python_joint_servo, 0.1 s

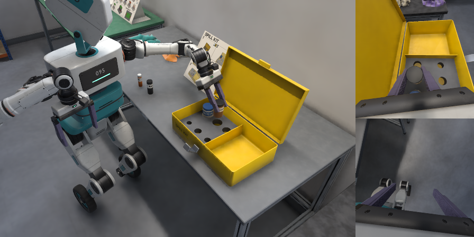R joints 114 60 -80 121 -63 109 -113, 332 -248 198, 0 0 -100, 0 -100 0, 128. L joints 76 59 -58 100 66 -82 34, 601 328 137, 57 -3 -82, -5 -100 0, 47. Torso joints 253. Base. Camera 1190 -594 994, -52 55 -65, 73 68 -1
right.servo_j([1.987, 1.047, -1.397, 2.118, -1.094, 1.900, -1.971])
right.gripper.move(0.128)
left.servo_j([1.324, 1.024, -1.016, 1.754, 1.153, -1.427, 0.587])
left.gripper.move(0.047)
torso.move(0.253)
base.move(0.000, 0.000, 0.000)

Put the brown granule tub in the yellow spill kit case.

right.servo_j([1.989, 1.047, -1.396, 2.115, -1.092, 1.902, -1.972])
left.servo_j([1.286, 1.048, -1.061, 1.774, 1.128, -1.353, 0.611])
left.gripper.move(0.039)
torso.move(0.252)
